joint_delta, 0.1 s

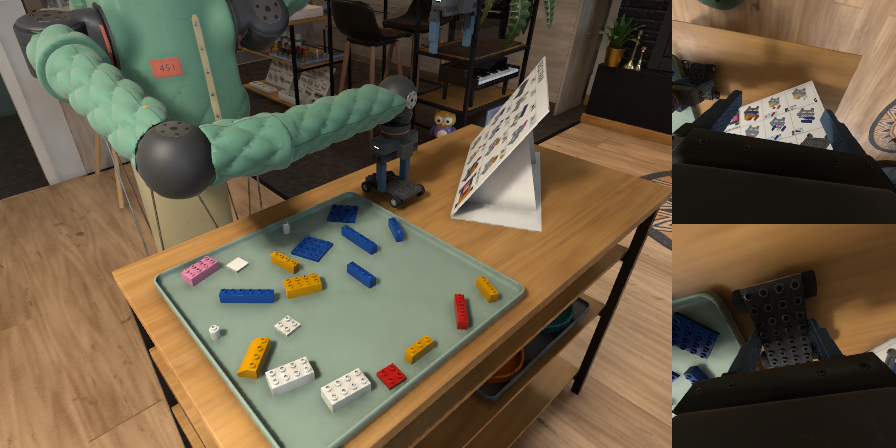R joints 81 -3 -93 98 -100 88 -83, 545 327 42, 0 0 -100, -7 100 0, 63. L joints 31 123 -31 128 115 -76 17, 438 601 300, 0 0 -100, 0 100 0, 110. Torso joints 611. Base. Camera 1260 -321 558, -69 46 -55, 57 82 -3

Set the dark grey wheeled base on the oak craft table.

R495500495498494495500490 L501500499500500500500500 B500500500
